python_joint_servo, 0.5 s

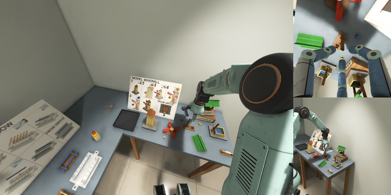R joints 15 19 106 3 45 3, 436 -120 136, 0 -1 -100, 94 -34 0, 34, tips 0 -25 146, 22 13 146, -22 13 147. Torso joints 230. Base. Camera 57 206 702, 72 -3 -69, -5 -100 0
arm.servo_j([0.260, 0.337, 1.851, 0.054, 0.787, 0.052])
arm.gripper.move(0.034)
arm.move_thumb(0.000, -0.025, 0.146)
arm.move_index(0.022, 0.013, 0.146)
arm.move_middle(-0.022, 0.013, 0.147)
torso.move(0.230)
base.move(0.000, 0.000, 0.000)

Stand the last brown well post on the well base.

arm.servo_j([0.259, 0.403, 1.866, 0.066, 0.715, 0.040])
arm.gripper.move(0.020)
arm.move_thumb(0.000, -0.019, 0.145)
arm.move_index(0.015, 0.008, 0.144)
arm.move_middle(-0.014, 0.008, 0.144)
